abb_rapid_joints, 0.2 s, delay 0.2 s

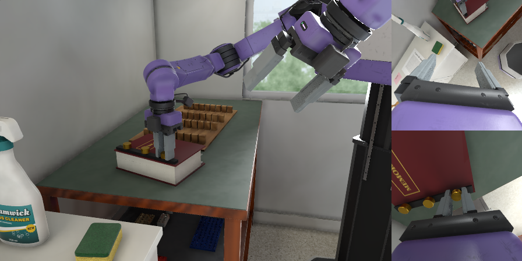R joints 52 40 126 74 25 111 152, 583 -297 85, 0 0 -100, -29 96 0, 24. L joints 138 24 30 95 10 -41 81, 578 71 321, 21 -62 -76, -87 24 -44, 94. Torso joints 820. Base. Camera 978 406 436, -55 -77 -34, -81 58 -1
T_ROB_R: MoveAbsJ [52.4,39.8,126.0,73.9,24.7,110.8,152.3], vmax, fine, tool0;
T_ROB_R: g_MoveTo 24.5;
T_ROB_L: MoveAbsJ [138.1,24.5,30.3,94.7,10.4,-40.7,81.0], vmax, fine, tool0;
T_ROB_L: g_MoveTo 94.0;
Set_torso [819.8];
Set_base [0.0,0.0,0.0];

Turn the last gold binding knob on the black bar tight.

T_ROB_R: MoveAbsJ [51.5,39.3,127.6,73.8,23.1,111.7,153.9], vmax, fine, tool0;
T_ROB_R: g_MoveTo 0.3;
